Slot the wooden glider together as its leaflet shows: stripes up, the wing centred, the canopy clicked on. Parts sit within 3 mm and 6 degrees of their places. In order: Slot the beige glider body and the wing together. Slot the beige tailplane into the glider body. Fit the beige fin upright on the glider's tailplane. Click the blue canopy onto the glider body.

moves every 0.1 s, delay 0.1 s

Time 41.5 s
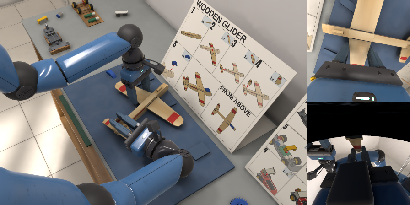C550 R469681386422498562439518423019e468639301 L487698422510599491438499421057e414640384

hold
hold
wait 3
R500501500500500501514 L500501500500500500515
R500501500500500501512 L500501500500500500512
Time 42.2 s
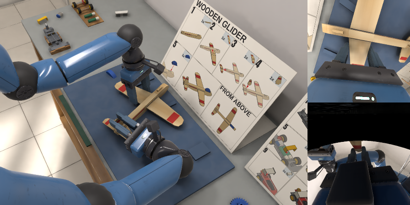C550 R469681386422498562438518423019e468639302 L487698422511599491438499421057e414640384

hold
hold
hold
R500499500
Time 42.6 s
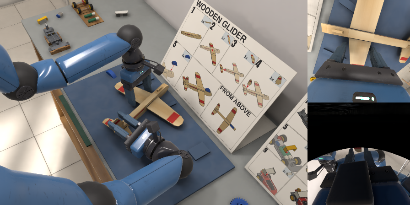C550 R469681386422497562438517423031e469638302 L487699422511599491438499421069e413640384

R504499496 L500495500
R510500491 L500487500
R516500488500501499500 L497481502498500500466
R519499487500504497500 L493480506494502500500
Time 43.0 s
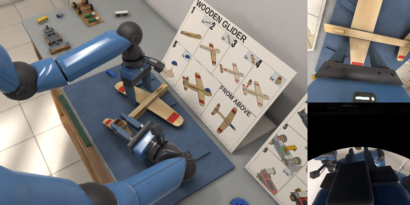C550 R472681384422497562438517423031e470638301 L487695422511599491438499421062e413640384

R520499487499508493500 L486482513488504498500
R519499489498513489500 L479485519483505494500
R520497491498519485500 L473489525480505491500
R521495491496523483500 L470491529480504488500
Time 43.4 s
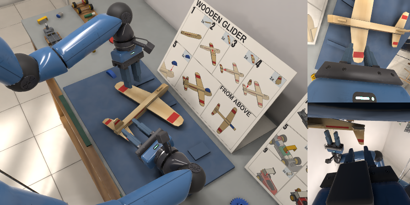C550 R481681379433508574430525433031e465642292 L479688429515594470433488426035e413639390

R524494489494525482500 L469492531482503485500
R527493488492526482500 L471494531485502483500
R529492487490527482500 L474497529487500482500
R529491486487527482500 L479499525490499481500
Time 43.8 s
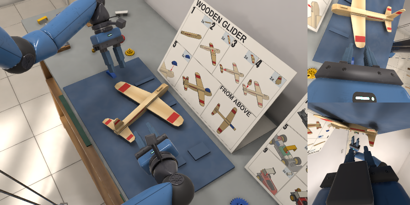C550 R492679374470531590418540459031e447647277 L466685442534577447427486433035e407636403

R528491486486526484500 L484502520493498482500
R525492486487524487500 L489505515495498486500
R522493486488521490500 L492507510497498490500
R519494488490516493500 L496509506499499494500
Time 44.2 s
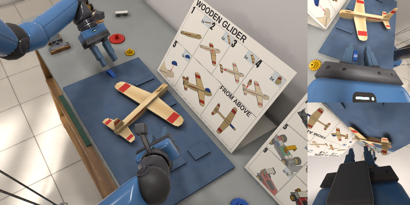C550 R503675367513551585417553481031e434647268 L460686451553560440427497432035e402632412

R517494490493511495500 L498509503
R513496491496506497500 L500507501500499499500
R509497493498503499500 L500505500500499500500
hold
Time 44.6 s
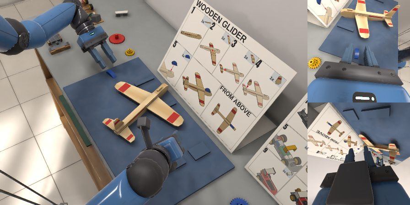C550 R510673363529557577419557488031e433647266 L459690452556557440427500431035e401630415

hold
hold
hold
hold
L502507498
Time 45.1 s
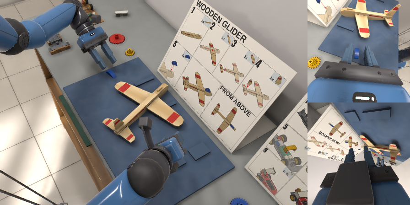C550 R511672362529558576418557488031e433647266 L459690452556558441427500431035e401630415

L503514496500500499500
L504515496
L504513497
L503510497
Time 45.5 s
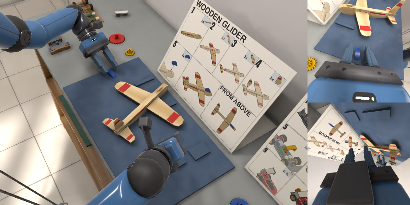C550 R511672362529558576418557488031e433647266 L460695450557557440427500431035e402629416

L502507498
L501504499
hold
hold
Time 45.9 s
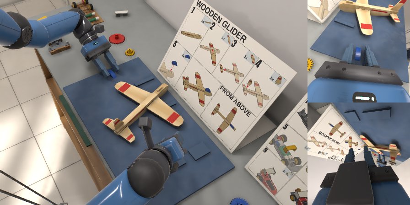C550 R511672362529558576418557488031e433647266 L461698450557557441427500431035e403628418

L499500499500500500466
hold
L500499500
hold
hold
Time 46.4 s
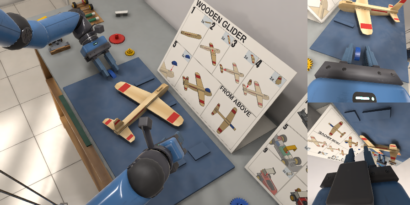C550 R511672362529558576418557488031e433647266 L461698450557557441427500431034e403628418

hold
hold
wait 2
L500497500
L500494500
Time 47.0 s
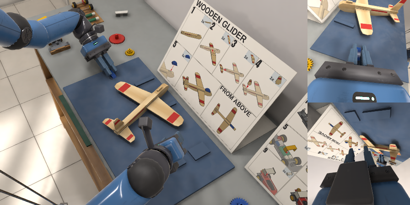C550 R511672362529558576418557488031e433647266 L461698450557557441427500431014e403628418

L500490500
L500486500
L500485499
L500488499
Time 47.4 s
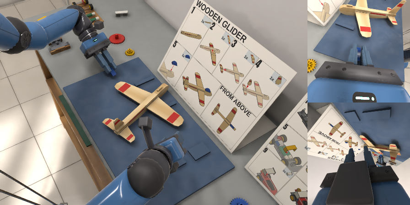C550 R511672362529558576418557488031e433647266 L461694450556557441427500431014e402630415

L500493500
hold
hold
hold
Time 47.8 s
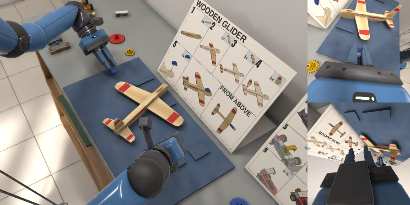C550 R511672362529558576418557488031e433647266 L461691450557557440427500431014e402631413

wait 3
L500494499502501500500
L501489499504503499500
L503489497509507498500
L505491496515512496500
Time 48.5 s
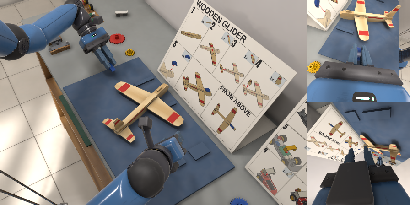C550 R511672362529558576418557488031e433647266 L461688450556559441426503433014e402632412

L506494495519517495500
L507496496521520495500
L507498496522522495500
L507498496521522495500
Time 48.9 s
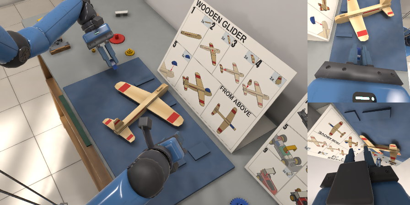C550 R511672362529558576418557488031e433647266 L464685448546571447413524456014e403635407

L507498496520523495500
L507499495520523496500
L508499495519524496500
L508498496519524496500
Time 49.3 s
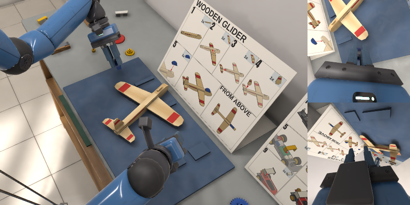C550 R511672362529558576418557488031e433647266 L467685446535583458407538498014e406637402

L508498496518524497500
L509499495518525497500
L510499495517526497500
L510499495517526498500
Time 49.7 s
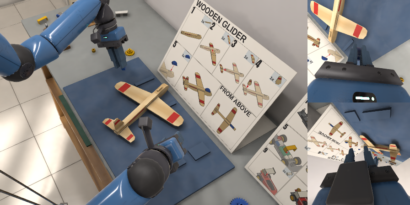C550 R511672362529558576418557488031e433647266 L471684444526592471417537543014e408638397

L510498495517526499500
L510498495516526499500
L511498495516526499500
L511499495516527500500
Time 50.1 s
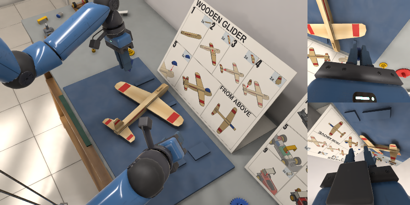C550 R511672362529558576418557488031e433647266 L475684442519597486443522579014e410639392

L511499495516527501500
L511498495515527502500
L511498495515527502500
L511498496515526502500
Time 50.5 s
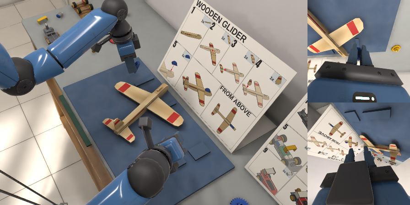C550 R511672362529558576418557488031e433647266 L480683440516599503481500598014e411640387

L511499496515526503500
L511498495515527504500
L511498495515527504500
L511498495515527504500
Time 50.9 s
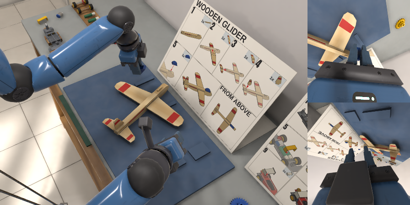C550 R511672362529558576418557488031e433647266 L485682438516597519522477595014e411641383

L511498495515526505500
L511498496516526506500
L511499496516526506500
L511499496516526507500
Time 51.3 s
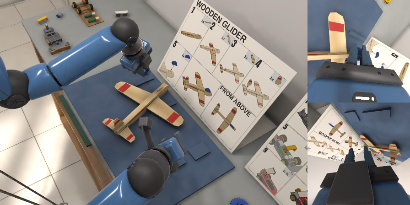C550 R511672362529558576418557488031e433647266 L490682436519592535560461570014e410643378

L511498496516525507500
L510498496516525507500
L510499496517525508500
L510499496517525509500
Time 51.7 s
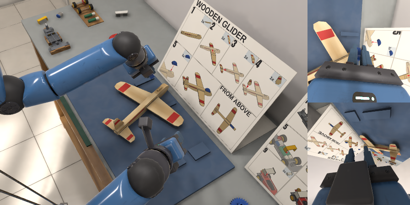C550 R511672362529558576418557488031e433647266 L495681434526584548585457531014e407644375

L509499496517524509500
L509499496518523509500
L509500496518523509500
L509500496518523509500
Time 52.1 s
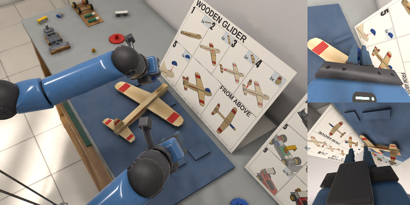C550 R511672362529558576418557488031e433647266 L499681432534574558594467487014e404645372

L509501496519522509500
L509502496518521509500
L507505496515517508500
L506506497512512506500
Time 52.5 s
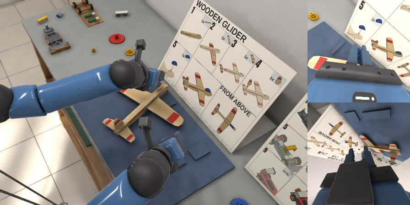C550 R511672362529558576418557488031e433647266 L503681431545562564586490449014e401646370

L504508498507507503500
L501510499503504501500
L500510500
L499507500
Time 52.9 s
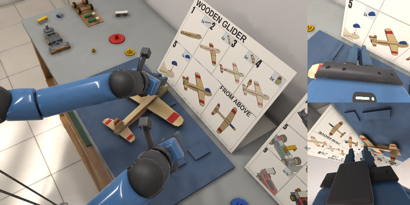C550 R511672362529558576418557488031e433647266 L505685430550557565579502438014e399646369

L500503500
hold
hold
hold
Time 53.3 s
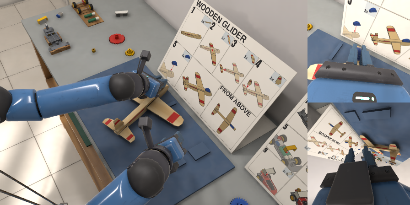C550 R511672362529558576418557488031e433647266 L505687430550557565579502438014e399646369

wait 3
L499502500
L499503500
L499504500
L500504500
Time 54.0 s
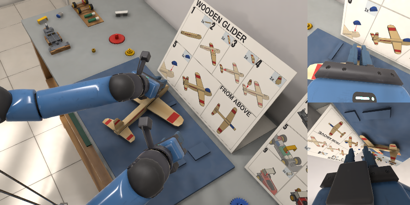C550 R511672362529558576418557488031e433647266 L505688430550557565579502438014e399646369

L500504500
L500503500
L500504500
L500505500
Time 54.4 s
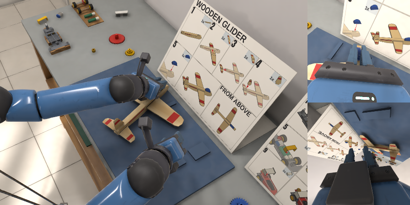C550 R511672362529558576419557488031e433647266 L505689430550557565579502438014e399646369

L499504500
L500502500
hold
hold
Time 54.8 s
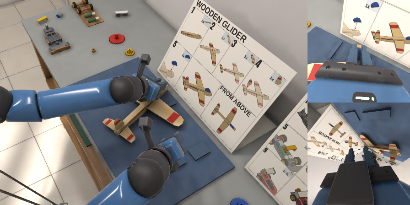C550 R511672362529558576418557488031e433647266 L505690430550557565579502438014e400646369

hold
hold
hold
L499502500500500501515
L499502500500500501512
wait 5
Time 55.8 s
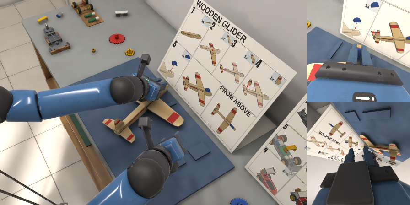C550 R511672362529558576418557488031e433647266 L505690430550557565579502438014e400646369

hold
hold
hold
L499495498
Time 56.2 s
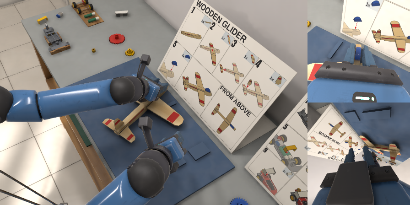C550 R511672362529558576418557488031e433647266 L505691430549558565579502438026e400646369

L497487496
L495482494498499498500
L494481492494496494500
L493480490490494489500
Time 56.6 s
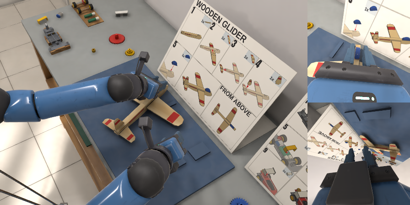C550 R511672362529558576418557488031e433647266 L504686428550558565579501439026e398646368

L492480489485492485500
L490480488480489482500
L488478486477488479500
L487477484475489477500
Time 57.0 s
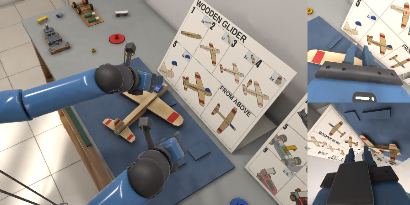C550 R511672362529558576418557488031e433647266 L500677423555560558583470452026e391647367

L487476483474490477500
L488477484475492479500
L489479485477493482500
L491481487481495485500
